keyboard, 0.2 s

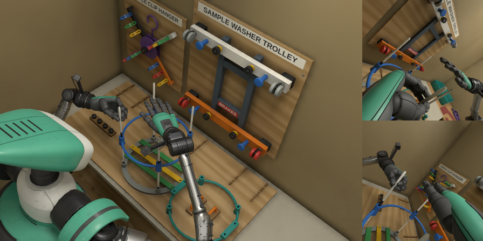R -29 1043 885, -17 88 44, -32 -47 82, 29, tips 55 104 75, 27 143 97, 4 153 102, -17 145 98, -40 122 85. L -162 1061 952, 53 3 -84, -84 -5 -54, 2, tips 14 -37 123, 24 -54 125, 6 -55 125, -10 -43 56, -22 -42 51. Base. Camera 2204, 4 75 67, 100 -6 0

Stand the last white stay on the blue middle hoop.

L> a1 f8 x2 thumb 1 0 0
